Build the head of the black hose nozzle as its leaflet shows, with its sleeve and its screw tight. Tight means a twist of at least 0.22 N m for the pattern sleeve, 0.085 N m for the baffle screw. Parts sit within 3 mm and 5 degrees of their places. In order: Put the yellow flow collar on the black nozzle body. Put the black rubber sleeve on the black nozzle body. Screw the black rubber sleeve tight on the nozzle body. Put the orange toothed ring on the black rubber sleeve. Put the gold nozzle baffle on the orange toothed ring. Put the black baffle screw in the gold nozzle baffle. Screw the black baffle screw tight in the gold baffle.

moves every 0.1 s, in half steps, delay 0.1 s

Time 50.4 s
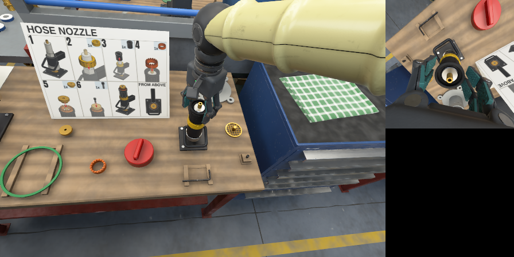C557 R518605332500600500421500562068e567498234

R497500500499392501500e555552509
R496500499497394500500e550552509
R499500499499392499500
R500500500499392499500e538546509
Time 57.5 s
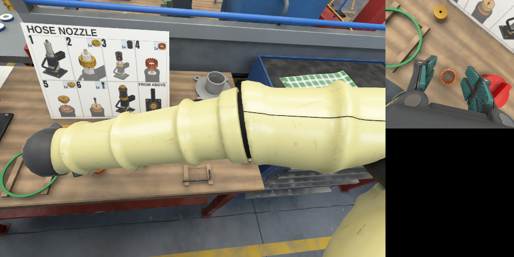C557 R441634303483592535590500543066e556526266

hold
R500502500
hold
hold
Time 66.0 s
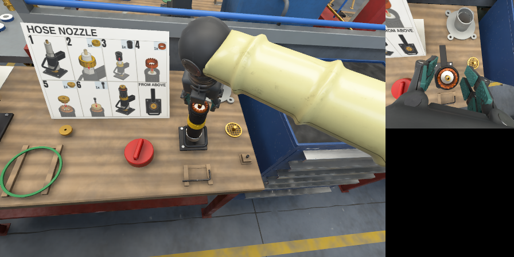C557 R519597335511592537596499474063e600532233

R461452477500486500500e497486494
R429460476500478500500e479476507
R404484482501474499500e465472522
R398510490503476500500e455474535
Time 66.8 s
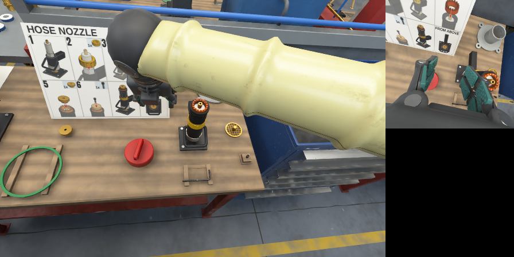C557 R486595330500591541600499502063e587524241

R401546502501482501500e437492551
R401544505501482501500e434496551
R401546505501482501500e432500551
R401546505501482501500e430504549
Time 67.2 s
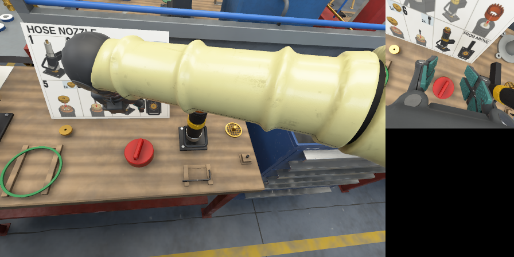C557 R465605331495591541599499515063e573521252

R403544506501482501500e429506548
R401546505501482501500e427508547
R401544505503482503500e426512545
R403544506503482503500e424516544
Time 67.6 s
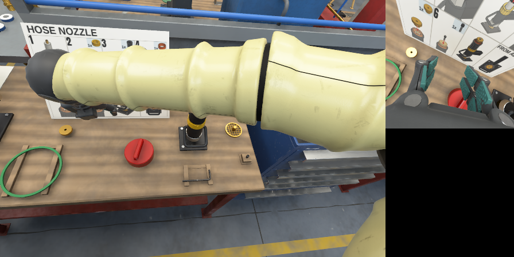C557 R444614332489591541596499527063e556522263

R402546503501482501500e424518541
R402546503501482501500e424522541
R404548505501480501500e426528539
R407550504503478503500e429532537
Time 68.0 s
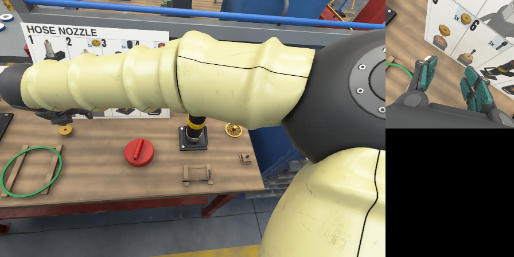C557 R423624333483590540592499540063e539526272

R421548504503482503500e438532529
R445542502501490501500
R470530502501494501500
hold
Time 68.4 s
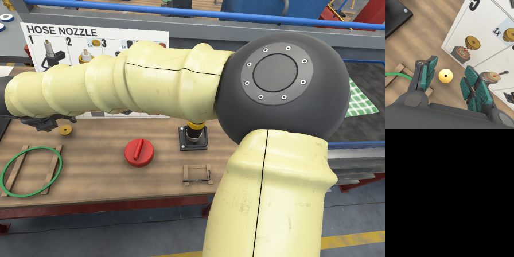C557 R408634334479590538587499550063e525532278

hold
hold
hold
hold
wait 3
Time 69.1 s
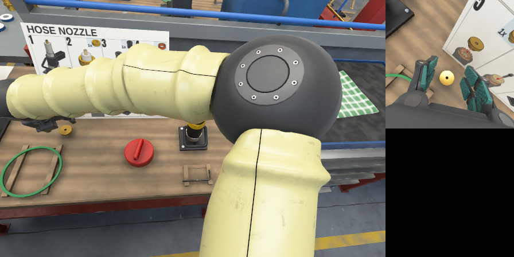C557 R408634334478589539586500550063e524533279

R503518500
R504536501
R503536500e499520510
R500524500
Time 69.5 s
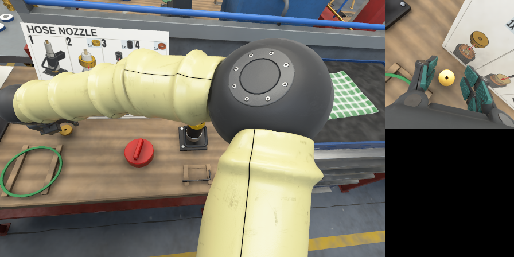C557 R408639334478590539586500550063e523534280

R500512497
hold
R500500500
hold
hold
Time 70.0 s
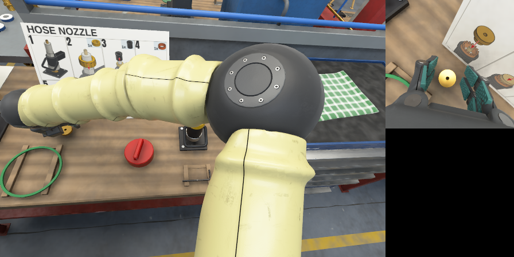C557 R408642334478589539586500550063e523536281

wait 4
R499500499499500501460
R499500499499500501460
R500500500500500500460
R500498500501500499462
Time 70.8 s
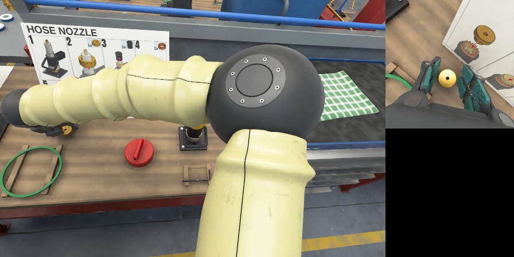C557 R408642334477590538586501550038e524537281

hold
R500498500500500500500
hold
hold
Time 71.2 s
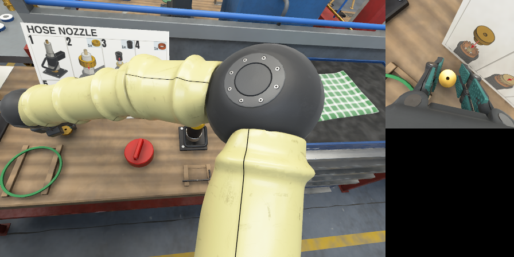C557 R408642334478590539586500550038e523536281

R499500499
hold
hold
R514476500500504500500
R534452499500508500500
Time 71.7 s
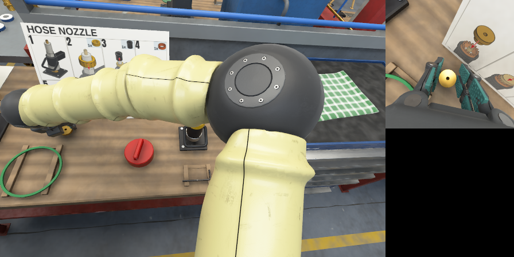C557 R409642334478590538587500550038e523536281

R559440499500514500500e555468475
R581440500500520500500e567470471
R589446503499520499500e573470465
R592450500499520499500e573472462
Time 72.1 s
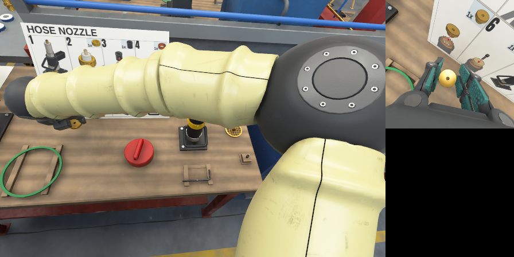C557 R423629334482589541592500540038e534530276

R593450498499520499500e574476461
R595450500499520499500e573480459
R596454501499518499500e571484458
R595454503501518499500e573486456
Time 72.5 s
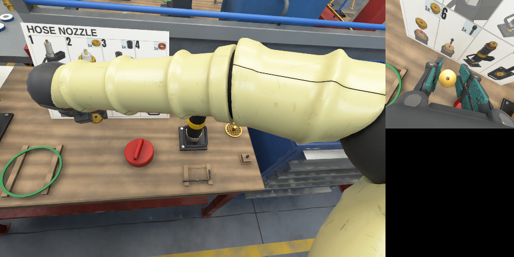C557 R443619334488590543596501526038e551525267

R595454500501518499500e571490455
R595454500499520499500e569494455
R595454500499520499500e566496452
R595452500499518499500e564498451
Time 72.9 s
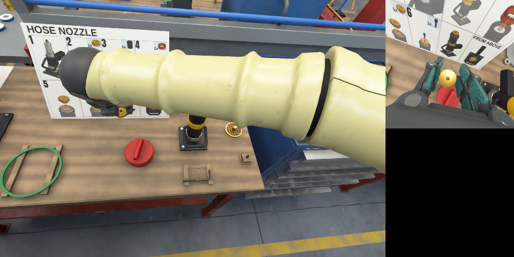C557 R464609334494590544599501513038e567523257

R596452501500518497500e564500451
R596452501501518499500e560504452
R595454500500518500500e557506452
R595454500499520499500e554508452
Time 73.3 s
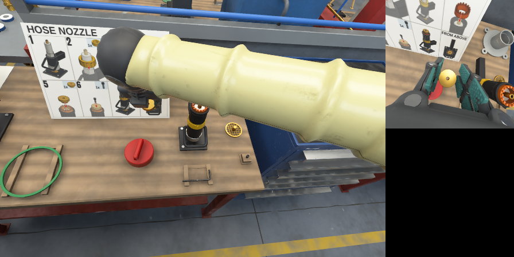C557 R485599334499589545600500500038e582523246

R595452500500520497500e552512455
R595454500500520497500e549514455
R598460500499522499500e546514458
R595472500499524499500e540516464
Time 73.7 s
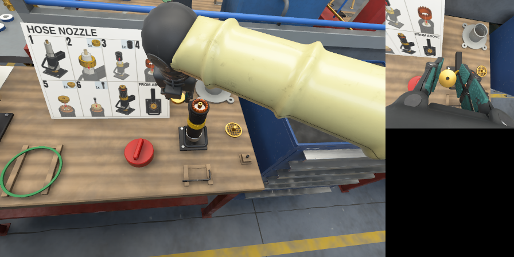C557 R505589334506590544599500486038e594526236

R572496500500520497500e529516475
R544518501500514497500
R518516501
hold
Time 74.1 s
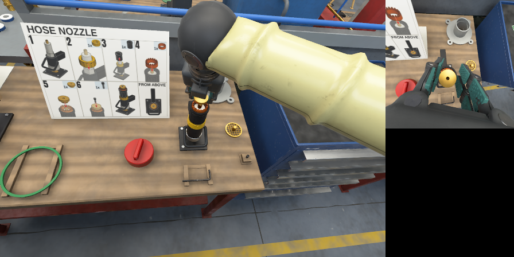C557 R519590334512590542596500474038e601530230

hold
hold
hold
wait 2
R497504500501500501500
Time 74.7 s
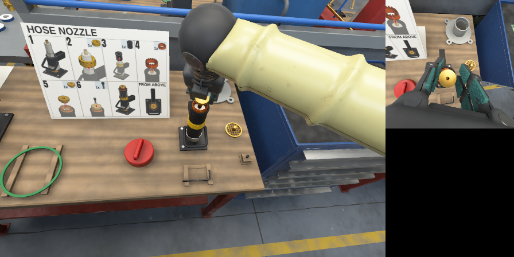C557 R519590334512590542596499474038e601530230

R496510501
R497514503
R497512500
hold
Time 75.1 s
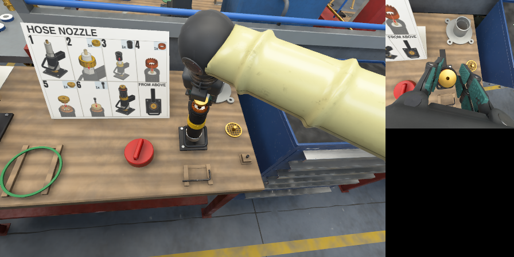C557 R519592335512590543596500473038e601531231

hold
R499500499
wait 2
R499504499
R497510500
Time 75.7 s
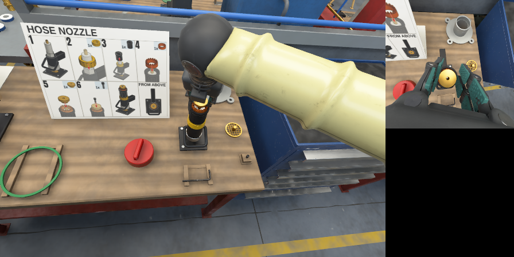C557 R519593335512590543596500473038e601531231

R497508500
hold
hold
R499504499500500500514
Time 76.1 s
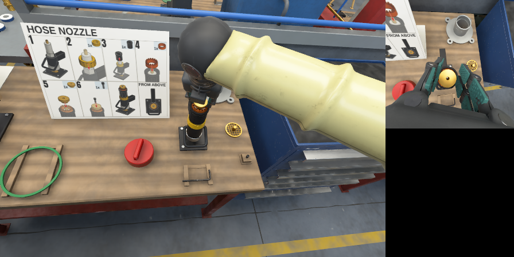C557 R519594335512590543596500473038e601531231

hold
hold
hold
R500486492499498499500
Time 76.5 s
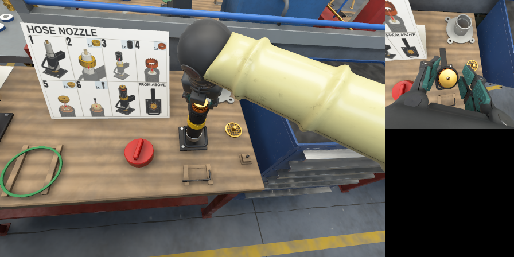C557 R519595335512590543596500474052e601532231

R501464476494496500500
R520460459487492502500e526514473
R551476447479486502500e549542461
R578506448476484502500e560564455
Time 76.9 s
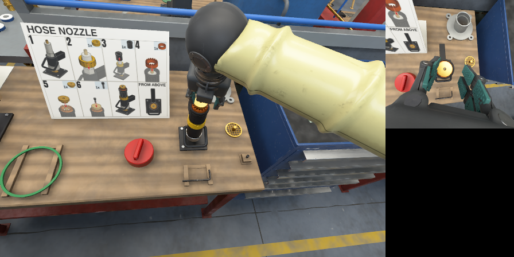C557 R522589328509592538598499478052e604532227

R586534457479484502500e562580459
R584552465482486502500e559602468
R584558470483490500500e552604469
R586562472483490500500e543594467
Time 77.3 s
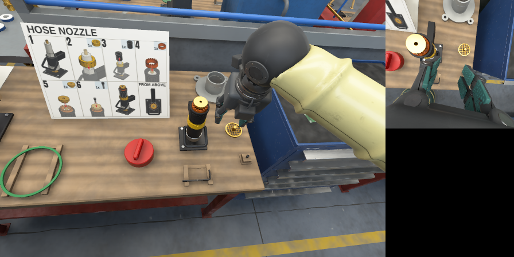C557 R540596319504597525600499490052e617550219

R584564473483490500500e538586464
R579568473483490500500
R570576476482488499500
R559586479482488499500
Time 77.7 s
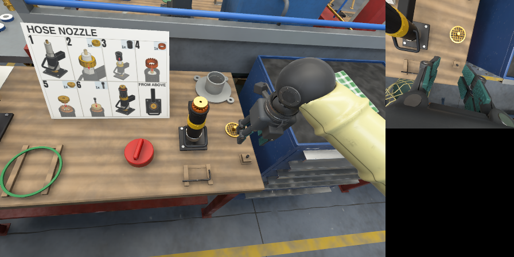C557 R557611314501599513600499498052e626570211

R546594484483490500500
R530584490487490499500
R514566494490492499500
R503542497494496500500
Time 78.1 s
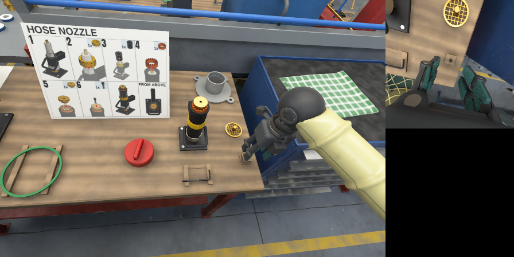C557 R566629311500600502600500507052e628581208

R497516497
hold
hold
hold
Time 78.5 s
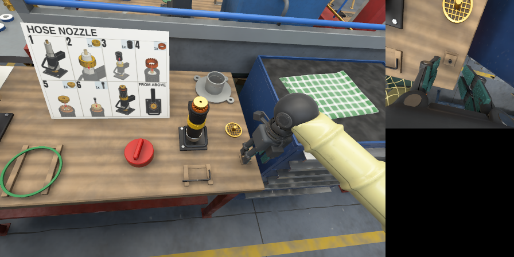C557 R567633310500600500600500508052e628581208

hold
hold
hold
hold
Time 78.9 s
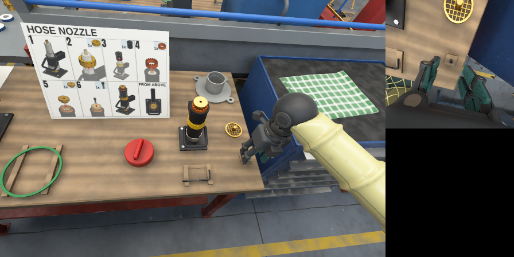C557 R566633310500600500600500508052e628581208

hold
hold
hold
R496514499499500499474
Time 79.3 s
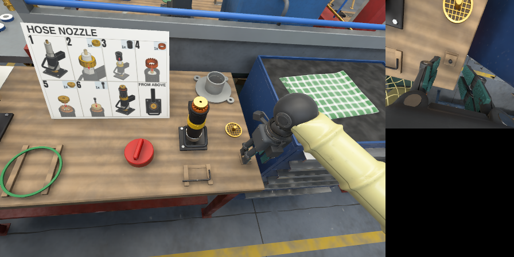C557 R567633310500600500600500508052e628581208

R494530500
R496532501
R499522499
R500512497
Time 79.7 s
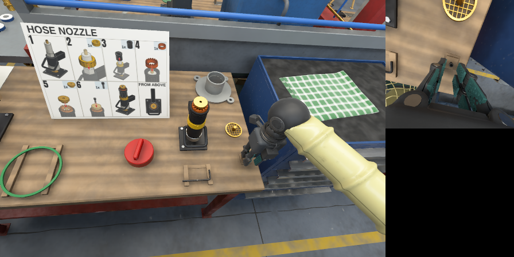C557 R566639311500600500600500508026e628581208

hold
hold
hold
hold
hold
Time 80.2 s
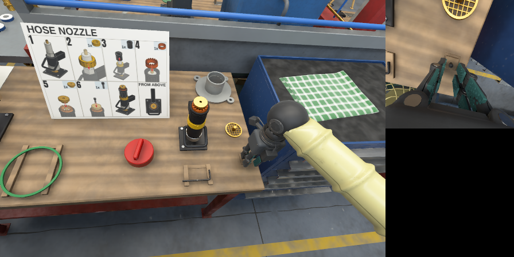C557 R567640310500600500600500508026e628582208

hold
R499498499500500500474
hold
hold
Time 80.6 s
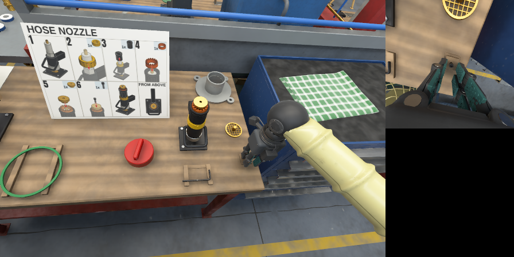C557 R566640310500600500600500508014e628582208

hold
hold
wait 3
R497478500
R493454502500498500500
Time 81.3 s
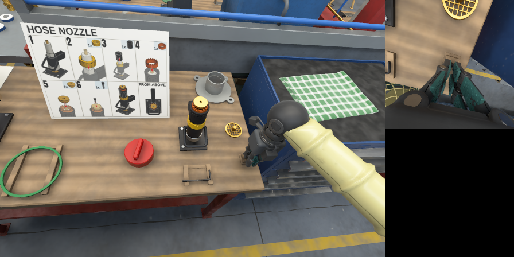C557 R566640310500600500600500508008e628582208

R473434508500496500500
R454424514500494500500
R438418521499490499500
R431420522499486499500
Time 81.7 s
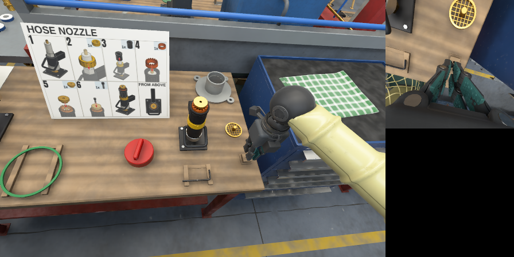C557 R562628312500600500599500510008e626573212

R428420522500486500500e465430542
R428422522501486501500e464438537
R431426522500488500500e460434536
R433424524500488500500e457434536
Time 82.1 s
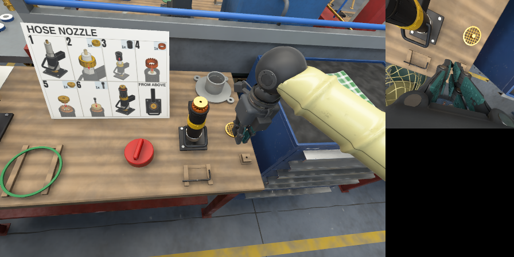C557 R547610317500600499598500521008e617555221

R434426525501488501500
R437430525500488503500
R434434525499486501500
R428440525500484500500
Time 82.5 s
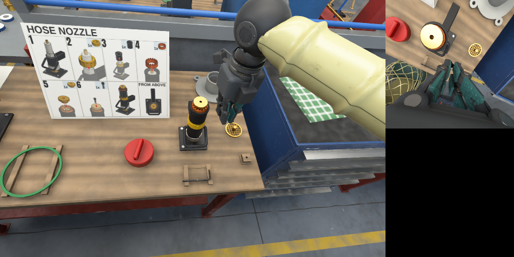C557 R533594323500600500596500529008e607540230

R440466519501486499500
R461498512500490500500
R485510505
hold
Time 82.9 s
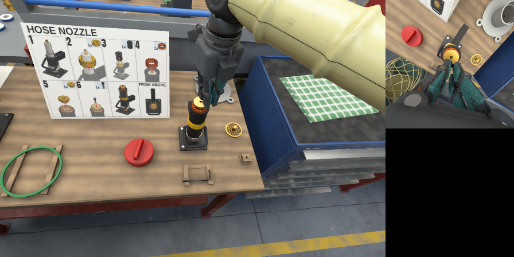C557 R520587327501600499592499539008e597531236

R499498499
hold
hold
hold
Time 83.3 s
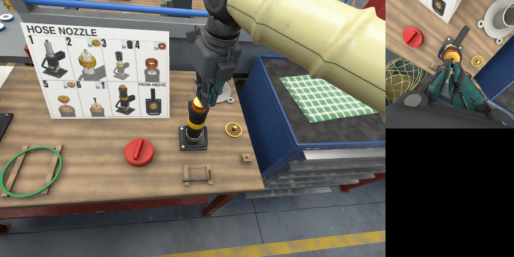C557 R520587328500600499592500539008e597531236

hold
R500500500
hold
hold
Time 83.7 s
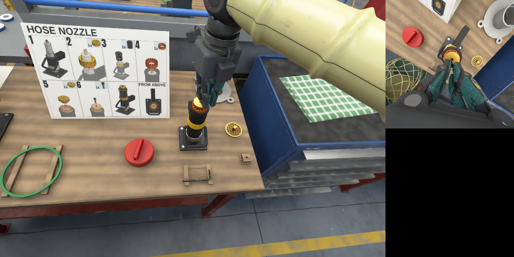C557 R520587328500600499592500539008e597532237

hold
R499498499
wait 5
R497498497
hold
hold
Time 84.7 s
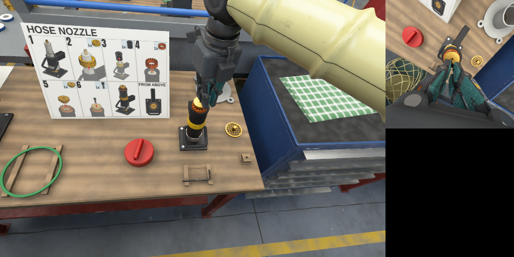C557 R520587328500600499592500539008e597532236

hold
R496500504503500500500
R494502509
R494502506
hold
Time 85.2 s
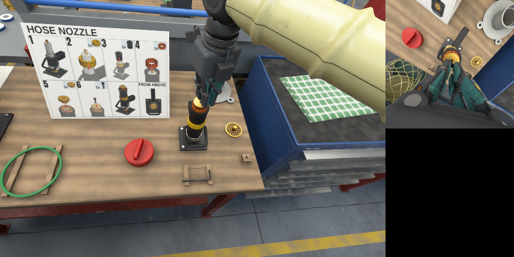C557 R520588329500600500592500539008e597531237

hold
hold
R499500501
R499502504
R499506501
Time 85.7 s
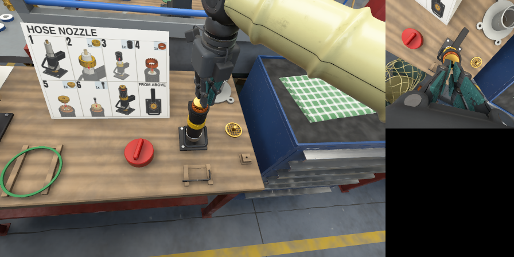C557 R520588329500600500592500539008e596531237

R499508501
R499510499
R500516500499500501500e504514504
R500520500
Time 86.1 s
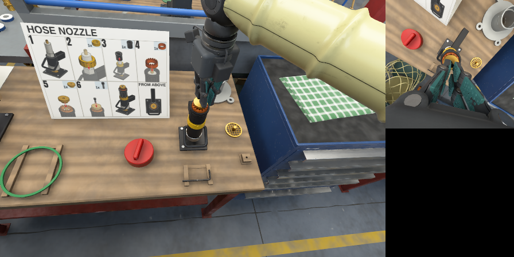C557 R519588329500600501592499539008e596531237

R500524500
hold
R500524503
hold
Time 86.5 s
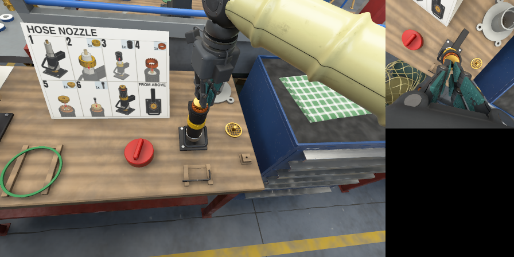C557 R519589329499600502592500539008e597533237

hold
R501514501
R501506501
R503500500
